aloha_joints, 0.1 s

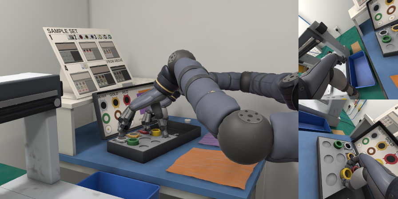R joints 58 83 -55 105 78 -58 16, 522 -433 65, 0 0 -100, 99 12 0, 33, tips 15 21 124, 24 69 125, 7 70 125, -10 44 56, -22 42 51. L joints 89 5 -70 85 55 -91 58, 572 -88 165, 0 0 -100, -97 26 0, 96, tips 15 12 123, 21 -106 124, 4 -106 125, -13 -107 122, -28 -104 102. Torso joints 597. Base. Camera 584 754 432, -3 -98 -20, -100 3 0
[1.554, 0.095, -1.227, 1.486, 0.954, -1.590, 1.015, 1.00, 0.015, 0.012, 0.123, 0.021, -0.106, 0.124, 0.004, -0.106, 0.125, -0.013, -0.107, 0.122, -0.028, -0.104, 0.102, 1.017, 1.451, -0.959, 1.831, 1.360, -1.017, 0.277, 0.35, 0.015, 0.021, 0.124, 0.024, 0.069, 0.125, 0.007, 0.070, 0.125, -0.010, 0.044, 0.056, -0.022, 0.042, 0.051, 0.597, 0.000, 0.000, 0.000]

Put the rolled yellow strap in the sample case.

[1.555, 0.095, -1.227, 1.486, 0.954, -1.590, 1.015, 1.00, 0.015, 0.012, 0.123, 0.021, -0.106, 0.124, 0.004, -0.106, 0.125, -0.013, -0.107, 0.122, -0.028, -0.104, 0.102, 1.013, 1.450, -0.961, 1.832, 1.356, -1.012, 0.280, 0.19, 0.015, 0.029, 0.123, 0.023, 0.066, 0.124, 0.006, 0.065, 0.123, -0.010, 0.044, 0.055, -0.022, 0.042, 0.051, 0.597, 0.000, 0.000, 0.000]
